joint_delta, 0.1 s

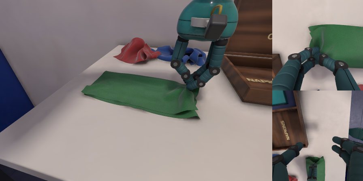R joints 118 77 -102 115 110 -77 -120, 410 -241 180, 1 0 -100, -100 8 -1, 70, tips 0 -44 146, 12 43 146, -12 42 147. L joints 109 26 -101 81 -72 67 158, 461 -31 51, 0 0 -100, 7 100 0, 0, tips 0 -1 142, 12 -3 147, -12 6 142. Torso joints 481. Base. Head 14 34. Camera 194 22 194, 80 20 -57, 25 -97 0

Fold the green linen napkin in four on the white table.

R500500500500500500500501t500500500i500500500m500501500 L499498499499499499501501t500485490i500520489m500509495 B500500500 E500499
